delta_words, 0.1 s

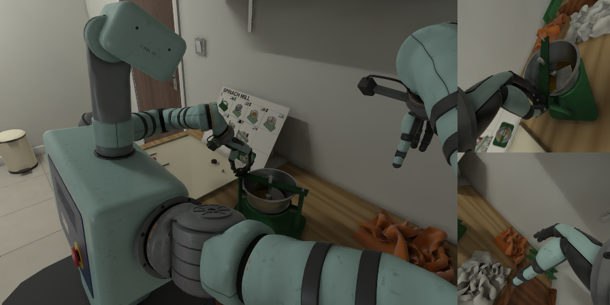R 323 232 407, 0 100 0, 75 0 66, 81, tips 13 -10 103, 18 89 104, 3 89 105. L 40 455 690, -2 100 0, -99 -2 -15, 19, tips 14 -22 104, 18 -55 106, 4 -52 105. Base. Camera 629, 0 50 87, 100 0 0

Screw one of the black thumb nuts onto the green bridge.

R near 1 L right 1 near 1 cw 27 tipright 1 close 15t500489497i499510497m500504499 B500500500
